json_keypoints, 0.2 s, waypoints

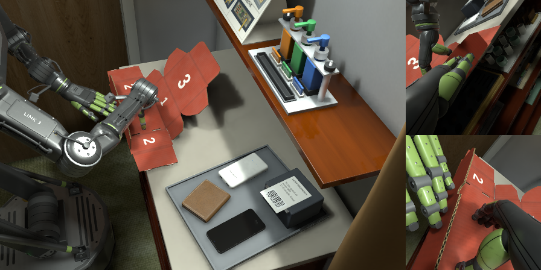R 453 -35 818, 0 1 -100, 11 99 1, 80, tips 15 -1 124, 21 94 125, 4 94 125, -12 95 122, -27 96 107. L 289 -11 818, 20 -13 -97, -83 51 -23, 30, tips 56 -104 75, 27 -144 97, 5 -153 102, -15 -140 102, -39 -121 88. Base. Camera 351 -1050 1781, 21 66 -72, 96 -29 1
{"right": {"points": [453.7, -36.2, 937.7, 447.7, -84.9, 817.2, 459.0, 14.7, 818.1], "thumb": [14.9, -1.1, 124.1], "index": [20.9, 94.4, 125.3], "middle": [4.0, 94.0, 125.2], "ring": [-12.5, 94.7, 121.8], "little": [-27.5, 95.6, 106.8]}, "left": {"points": [265.3, 4.0, 934.2, 268.4, 1.4, 811.7, 309.5, -24.1, 823.3], "thumb": [55.7, -103.7, 74.7], "index": [26.8, -143.6, 96.8], "middle": [4.9, -153.3, 102.2], "ring": [-15.0, -139.6, 102.5], "little": [-39.2, -121.1, 87.7]}, "base": [0.0, 0.0, 0.000]}

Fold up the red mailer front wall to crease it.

{"right": {"points": [453.2, -36.3, 930.3, 446.4, -85.5, 810.1, 457.3, 13.8, 810.4], "thumb": [15.6, 0.6, 124.3], "index": [21.7, 94.3, 125.2], "middle": [4.8, 95.8, 125.9], "ring": [-12.4, 94.9, 121.7], "little": [-27.4, 95.6, 106.9]}, "left": {"points": [301.7, 2.3, 938.9, 295.5, 5.4, 816.6, 337.6, -20.4, 824.0], "index": [27.2, -143.2, 97.0], "middle": [4.4, -154.4, 100.3], "ring": [-19.0, -147.7, 94.4], "little": [-39.7, -123.3, 84.4]}, "base": [0.2, -0.2, 0.000]}
